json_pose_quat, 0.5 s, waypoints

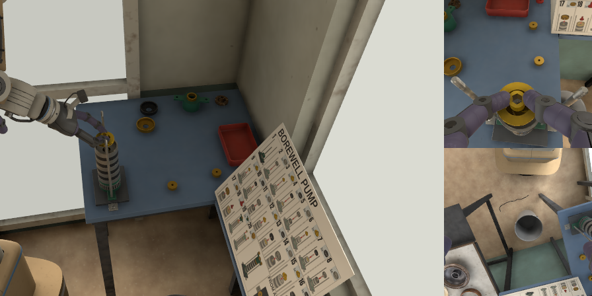R 339 -67 443, 0 0 -100, 0 100 0, 126, tips 0 -74 146, 0 74 147. L 445 223 214, 63 33 -71, 46 -89 0, 10, tips 0 13 146, 0 -14 146. Base. Camera 714 -536 1080, 2 67 -75, 99 9 11
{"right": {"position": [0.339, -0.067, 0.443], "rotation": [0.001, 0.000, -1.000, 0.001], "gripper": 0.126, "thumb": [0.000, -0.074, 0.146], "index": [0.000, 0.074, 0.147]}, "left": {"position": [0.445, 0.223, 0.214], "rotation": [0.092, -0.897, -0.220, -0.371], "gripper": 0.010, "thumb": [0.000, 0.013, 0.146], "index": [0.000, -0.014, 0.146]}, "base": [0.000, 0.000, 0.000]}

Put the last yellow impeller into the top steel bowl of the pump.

{"left": {"position": [0.446, 0.223, 0.209], "rotation": [0.090, -0.892, -0.217, -0.386], "gripper": 0.000, "thumb": [0.000, 0.009, 0.145], "index": [0.000, -0.007, 0.144]}}
